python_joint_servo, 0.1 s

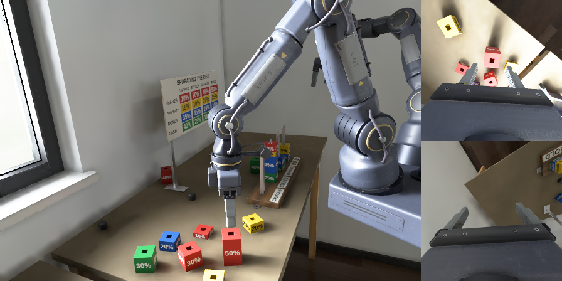R joints 10 30 10 61 -24 79 -8, 578 -329 325, 17 2 -99, -11 99 0, 110. L joints 66 9 -5 110 -9 43 -8, 172 553 130, -1 0 -100, -83 55 1, 63. Torso joints 536. Base. Camera -318 910 493, 80 -52 -29, -56 -83 -6
right.servo_j([0.169, 0.521, 0.167, 1.072, -0.414, 1.374, -0.132])
right.gripper.move(0.110)
left.servo_j([1.145, 0.159, -0.086, 1.916, -0.158, 0.742, -0.142])
left.gripper.move(0.063)
torso.move(0.536)
base.move(0.000, 0.000, 0.000)

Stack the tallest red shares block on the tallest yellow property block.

left.servo_j([1.151, 0.228, -0.094, 1.932, -0.157, 0.657, -0.147])
